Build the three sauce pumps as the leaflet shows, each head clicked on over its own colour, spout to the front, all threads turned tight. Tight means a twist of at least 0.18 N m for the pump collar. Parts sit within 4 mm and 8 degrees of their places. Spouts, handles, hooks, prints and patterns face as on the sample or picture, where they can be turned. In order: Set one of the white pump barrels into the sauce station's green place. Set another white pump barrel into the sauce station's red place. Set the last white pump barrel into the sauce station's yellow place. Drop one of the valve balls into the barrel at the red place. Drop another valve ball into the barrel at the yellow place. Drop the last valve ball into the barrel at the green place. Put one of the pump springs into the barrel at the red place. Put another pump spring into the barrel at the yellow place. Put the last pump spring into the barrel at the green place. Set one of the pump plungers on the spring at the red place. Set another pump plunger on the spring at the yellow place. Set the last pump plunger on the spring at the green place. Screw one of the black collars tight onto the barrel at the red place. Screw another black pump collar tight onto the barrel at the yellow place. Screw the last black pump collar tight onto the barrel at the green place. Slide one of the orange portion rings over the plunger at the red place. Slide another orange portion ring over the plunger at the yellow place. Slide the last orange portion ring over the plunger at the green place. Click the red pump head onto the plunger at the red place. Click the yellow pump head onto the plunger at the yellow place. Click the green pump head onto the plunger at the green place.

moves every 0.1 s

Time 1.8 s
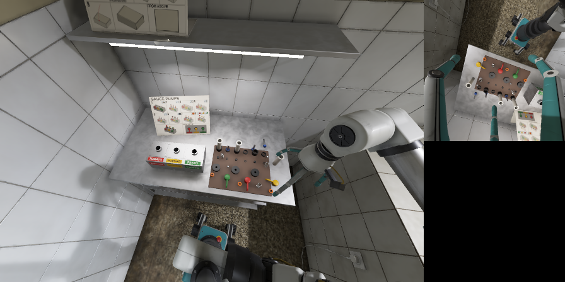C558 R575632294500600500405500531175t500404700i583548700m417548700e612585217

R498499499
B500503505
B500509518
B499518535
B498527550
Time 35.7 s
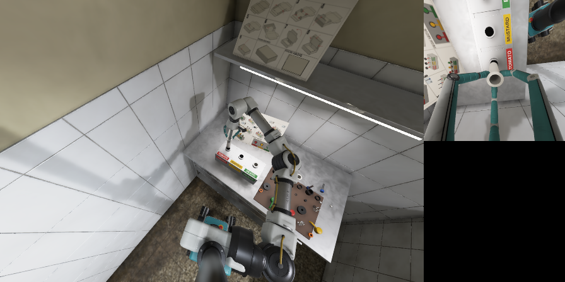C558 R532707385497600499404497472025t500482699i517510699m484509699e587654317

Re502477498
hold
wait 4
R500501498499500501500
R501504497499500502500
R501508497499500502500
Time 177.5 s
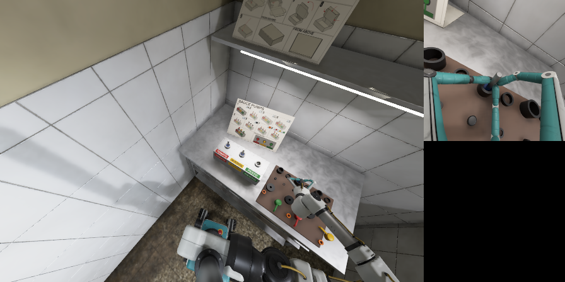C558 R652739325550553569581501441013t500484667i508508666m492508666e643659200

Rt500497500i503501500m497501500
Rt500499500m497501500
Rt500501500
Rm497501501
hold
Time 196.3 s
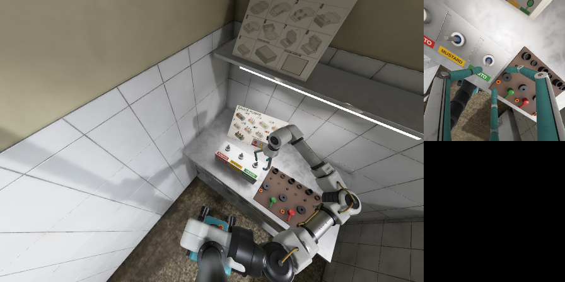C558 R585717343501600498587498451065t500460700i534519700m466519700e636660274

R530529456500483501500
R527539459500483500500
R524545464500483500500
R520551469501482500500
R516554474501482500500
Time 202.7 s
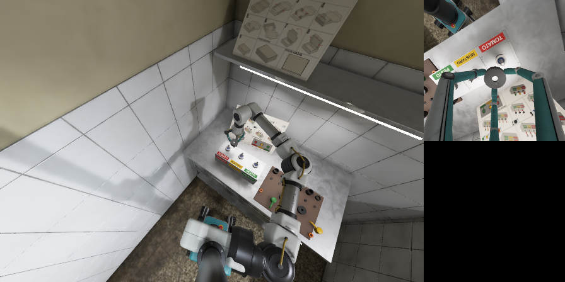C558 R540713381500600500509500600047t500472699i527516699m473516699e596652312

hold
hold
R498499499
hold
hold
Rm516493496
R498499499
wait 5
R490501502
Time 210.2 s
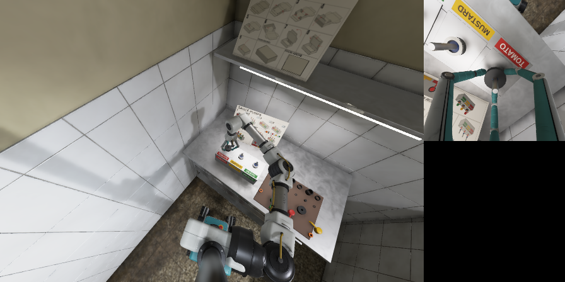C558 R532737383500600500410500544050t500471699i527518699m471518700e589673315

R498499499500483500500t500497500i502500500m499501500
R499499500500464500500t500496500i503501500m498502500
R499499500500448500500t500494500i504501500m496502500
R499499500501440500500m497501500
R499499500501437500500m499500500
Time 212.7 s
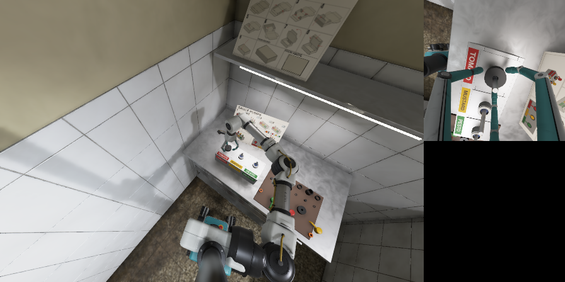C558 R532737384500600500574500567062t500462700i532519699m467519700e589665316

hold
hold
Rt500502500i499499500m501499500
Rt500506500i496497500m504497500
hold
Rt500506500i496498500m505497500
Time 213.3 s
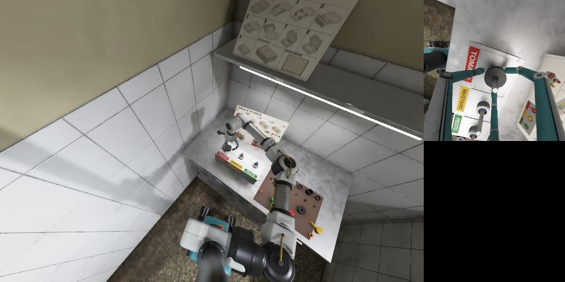C558 R532737384500600500573500568055t500467700i530517699m470517700e589665315

Rt500506500i500501500m505498500
Rt500506500i501500500m505498500
Rt500501500m505497500
Rt500504499i494496499m504497499
Rt500508497i488493497m509494497
Rt500513496i483491496m514492495
Rm514492496
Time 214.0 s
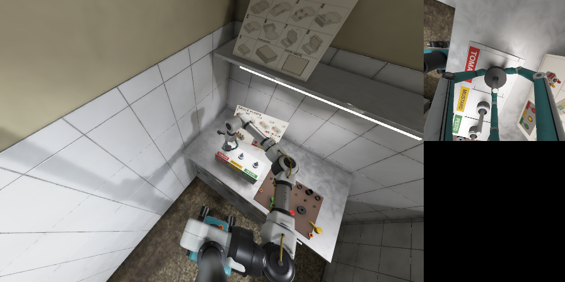C558 R532737383500600500573501568047t500472699i528517699m475515699e589665315

R498498499500515500500
R498498499500537500500i486491496
R498498500500554500500
R499498500500561499500
R499499500500563499500e497508500
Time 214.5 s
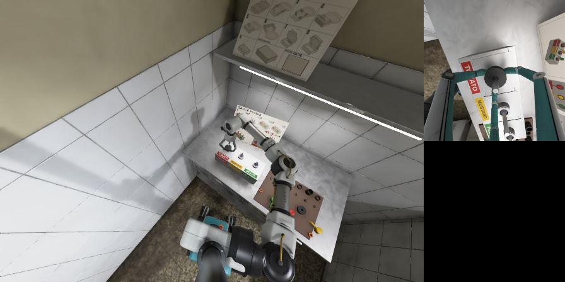C558 R531737384500600500599500511047t500472699i529516699m475515699e589665315

R500499500500564500500i485493496
R500499500500564500500
R500498500500564500500
R500498499500564500500
R501498499500564500500
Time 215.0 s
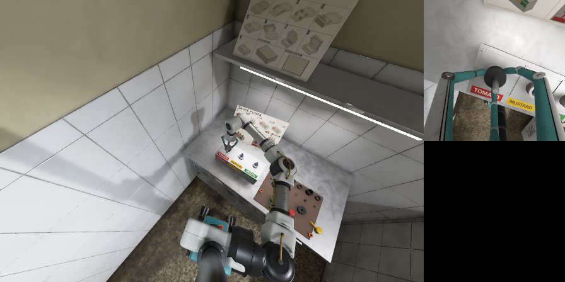C558 R532738384499600500564500423047t500471699i528516699m475514699e589668315

R501499499500564500500
R501499498500564499500
R501498498500564499500
R501498498499563500500
R501499497499563500500i487493497
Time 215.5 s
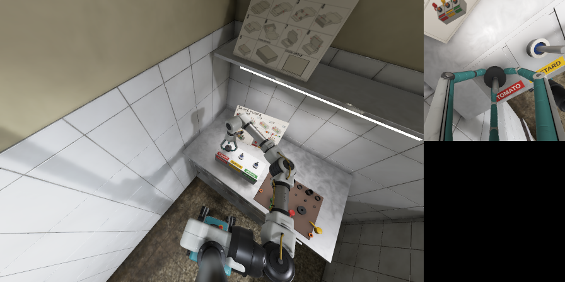C558 R532738384499600500472500404047t500471699i527516699m474514699e589670315

R501499497500564500500
R500499497500564500500
R500498496500564500500
R500498496499564500500
R499499496499564500500i489492498m516494496
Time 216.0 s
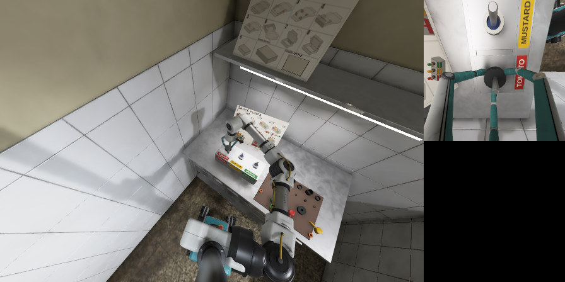C558 R533738384499600501408500461047t500472699i526517699m473514700e590672314

R499499496499563500500
R499499496499563500500
R498499496499548500500
R498498497500527500500t500510498i488490497
hold
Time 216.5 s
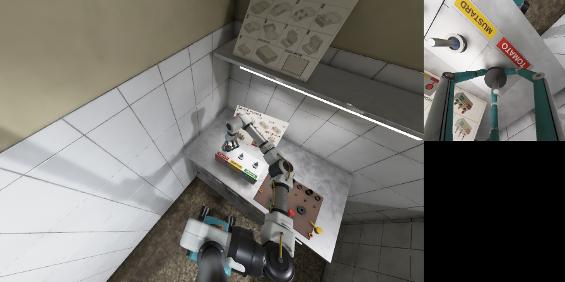C558 R533738384500600501409499541047t500473699i527517699m474515700e589673314

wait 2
Rt500509498i489491497m514492496
R498498497499498499500t500504499i495496499m507497498
R498498497499497499500t500499500i501500500m499500500
R498499497500493500500i501500500m499501500
R498499498500477500500t500498500i502500500m499501500
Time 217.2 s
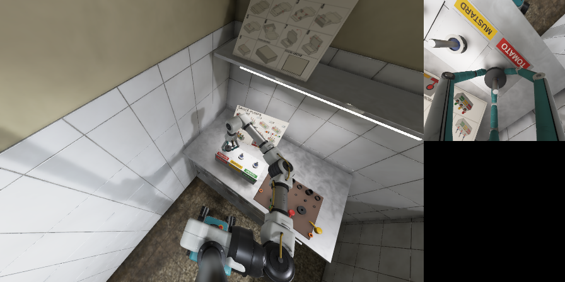C558 R533738383500600500408500539051t500471699i528518700m471516700e589673314

R498499499500459500500t500498500i502501500m500501500
R498499500500445500500t500496500i504502500m499502500
R498499500500439500500t500493500i504502500m498503499
R498499500500436500500i502501500
R499499500500436500500m499501500
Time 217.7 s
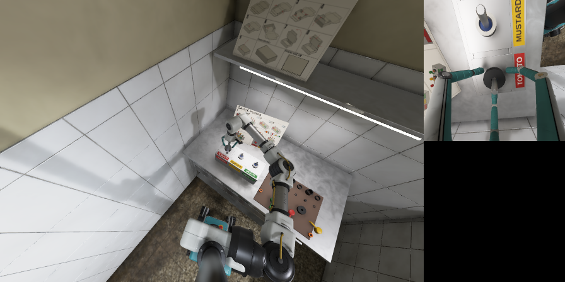C558 R532738384500600500407500462061t500464699i532519699m468519699e589671315

R498499500501436500500i500499500
R498499500501436500500
R498499499501436500500
R498498499500436500500
R498499499500436499500
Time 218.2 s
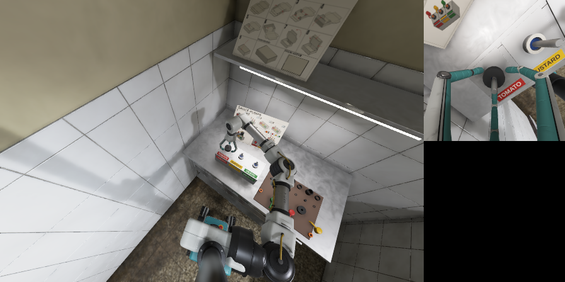C558 R532738384499600500480500402061t500463699i533519699m468519700e589669315

R498499499500436499500
R498499499500436500500
R498498499500436500500
R498499499500436500500
R498499499501436500500
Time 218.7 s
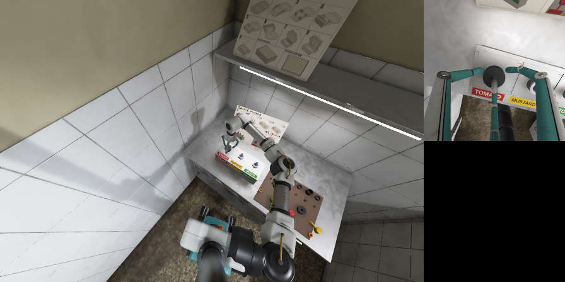C558 R532738384500600499571500430061t500463699i533519699m468519700e588667316

R498499499500436500500e500500500
R499499499500435500500
R499499498500435500500
R499499498500436500500
R499499498500436500500
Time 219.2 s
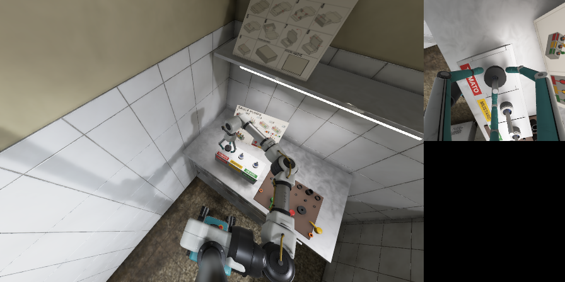C558 R532737383500600500598500521061t500463699i533519699m468519700e589666315

R499499499500436500500
R499499499500436500500
R499499499500440500500
R499499499500458500500
R499499499500479500500
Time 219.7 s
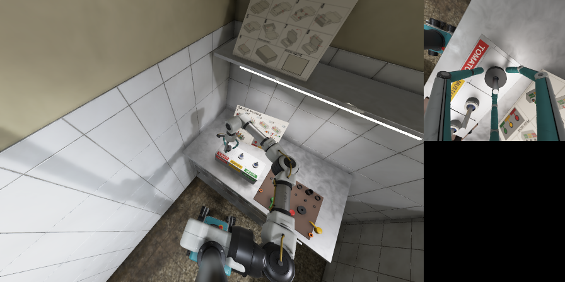C558 R532737383500600500544500590061t500463699i533519699m468519700e589664315

R499499499500493500500
hold
hold
Rt500502501i498499500m503498500
Rt500504501i496498500m504497500
Rt500504500i496498500m504497500
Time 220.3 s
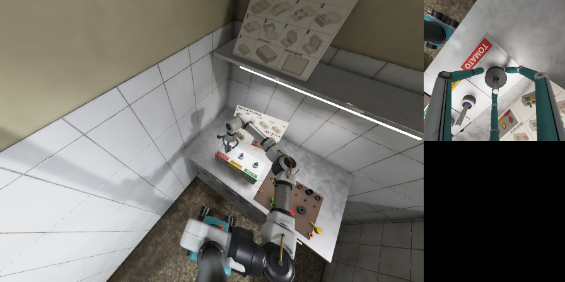C558 R532737383500600500538500593057t500465700i531518700m470518700e589664315

Rt500506500i496498500m505497500
Rt500506500i500500499m505497500
Rt500505500i501500500m505497500
Rt500501500m500500499
Rt500505499i492496499m507496498
Rt500510497i486492497m513492496
Rt500513496i482490496m518489495
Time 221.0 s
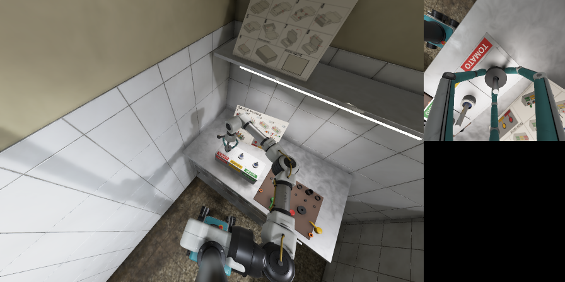C558 R532737383500600500538500592048t500472699i529517699m474515700e589664315

R498498499500504500500i484490496
R498498499500522500500
R498498500500543500500i484491496
R498498500500557500500
R498498500500562500500
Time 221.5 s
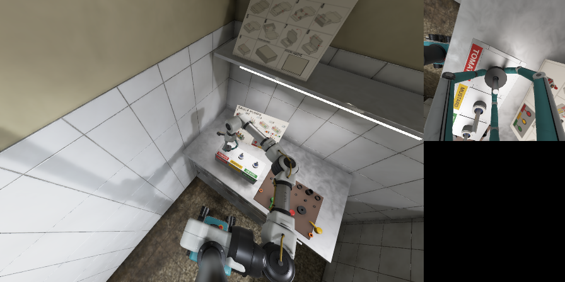C558 R532738383500600500566500575047t500473699i529516699m474515699e589665315

R499499500500563500500
R499498500500564500500
R500498500500564500500e499505500
R500498500500564500500
R500498500500564500500i483494496m515490495
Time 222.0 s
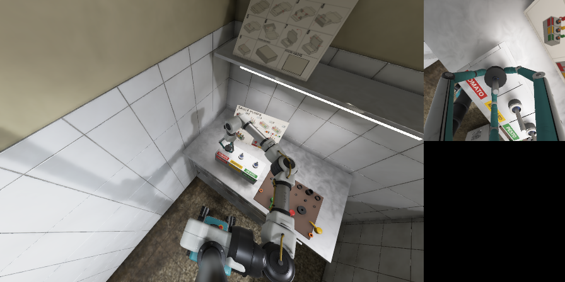C558 R531738384499600500598500479047t500472699i529515699m475514699e589666315

R500498499500564499500
R501498499500564500500
R501498499500564500500
R501498498500564500500
R501498498500564500500
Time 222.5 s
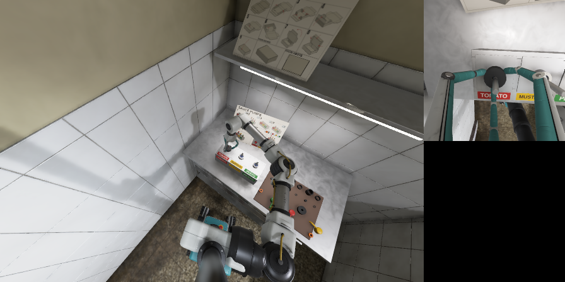C558 R532738384500600500536500407047t500471699i528515699m474513699e589668315

R501498498499564500500i486494496m517492495
R501498497499564500500e498507500
R501498497499564500500
R500498497500564500500
R500498496500564500500i487493497m518493495
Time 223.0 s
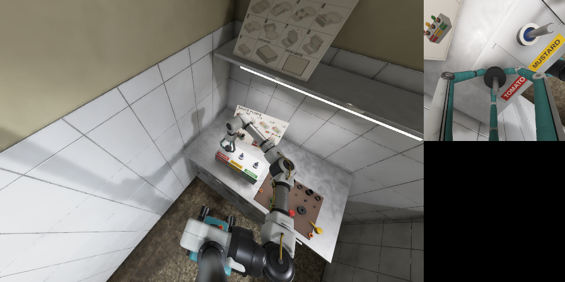C558 R532738384499600500442500418047t500471699i527516699m473513699e589670314

R500498496500564500500
R500498496499564500500
R499498496499560500500
R499498496499542500500i485497497m515486495
Ri483502497m512480495
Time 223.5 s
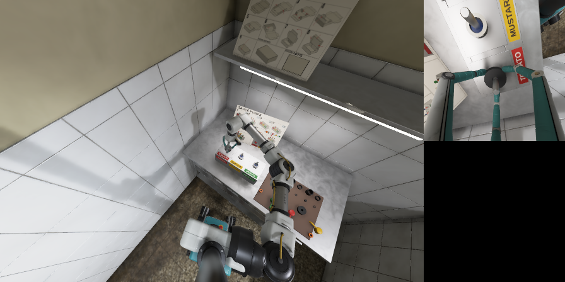C558 R533738384500600500400500494047t500472699i530509699m477522699e589672314

R498498497500508500500i483505497m509476495
Rt500513497i485507498m510475495
hold
Ri487507498
Rt500509498i492501498m511487496
R499498499t500503499i497500499m503494499
R499497499t500499500i501498500m499500500
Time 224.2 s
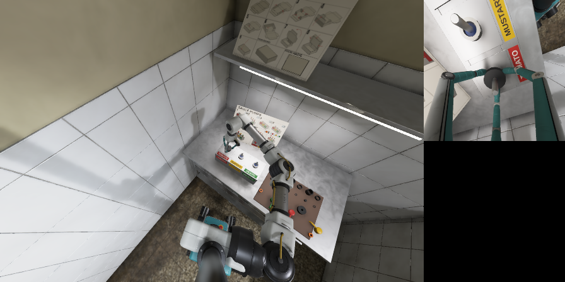C558 R532738384499600500400499500048t500472699i527513699m476523700e589672314

Rt500499500i501499500m498500500
R499496499t500498500i502500500m498500500
R499492499t500498500i502501500m498500500
R498485499t500494500i504503500m495501500
R498471499t500491501i506506501m492500500
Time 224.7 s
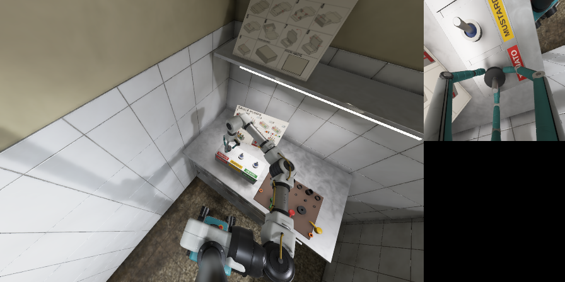C558 R532735384499600500400499501055t500468699i530513699m472524700e589671315

R498459499500499499500i505506501m493498500
R500451498500497499500i503505500
R503452495500493500500m498497500
R514458486500486500500i500501500
R525466476499480500500e530482486
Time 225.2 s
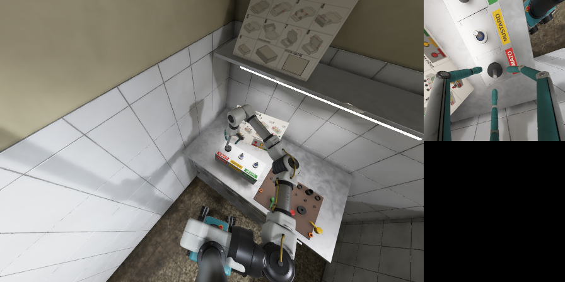C558 R534717382500600501400500493067t500460700i535520699m465521700e592661315

R537477466499475500500t500499500e544484477
R544486460500472500500e551482470
R548496456500470500500e556489462
R548500455499470500500
R548505455499470500500
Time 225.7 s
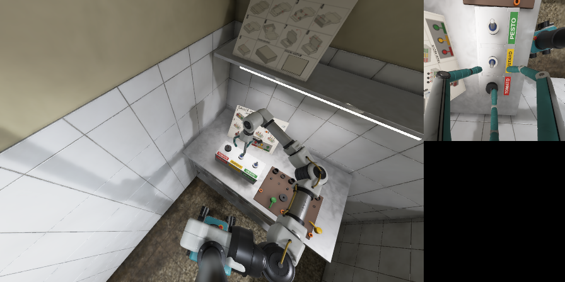C558 R554711365499600501412500452068t500460700i535520700m465520700e614656301

R547506456499471499500
R547509456499471499500
R546511456499470499500
R547513457499470500500
R547515457499470500500
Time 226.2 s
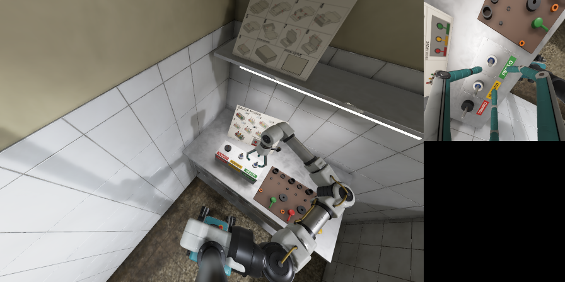C558 R575716346500600500443500418068t500460700i535520700m465520700e632659280

R546516457500470500500
R545518457500470499500
R545519458500470499500
R545522458499470499500
R545523459499470500500
